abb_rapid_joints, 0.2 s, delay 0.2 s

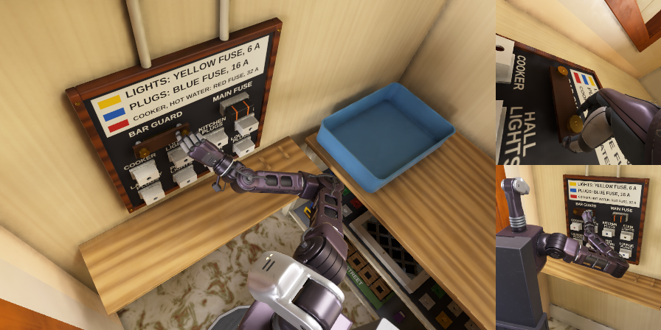R joints 27 59 -30 128 -41 -35 45, 543 -216 1194, 97 -26 0, 18 68 71, 28, tips 12 12 105, 12 67 105, 5 37 62, -8 34 55, -18 32 50. Torso joints 700. Base. Camera 95 136 1906, 31 -46 -83, -76 -65 8
MoveAbsJ [27.3,59.4,-30.2,128.2,-41.2,-35.1,44.8], vmax, fine, tool0;
g_MoveTo 27.6;
Set_thumb [12.3,11.9,105.0];
Set_index [12.5,67.3,105.2];
Set_middle [4.8,36.9,62.3];
Set_ring [-8.1,33.9,55.2];
Set_little [-17.6,32.4,49.7];
Set_torso [700.2];
Set_base [0.0,0.0,0.0];

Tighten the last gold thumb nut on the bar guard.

MoveAbsJ [27.8,59.3,-30.5,128.1,-40.8,-35.2,44.4], vmax, fine, tool0;
g_MoveTo 20.1;
Set_thumb [12.3,16.9,104.0];
Set_index [12.7,62.0,105.3];
Set_middle [4.7,36.9,61.8];
Set_ring [-8.1,33.9,55.3];
Set_little [-17.9,33.2,49.8];
Set_base [0.0,-0.1,0.0];
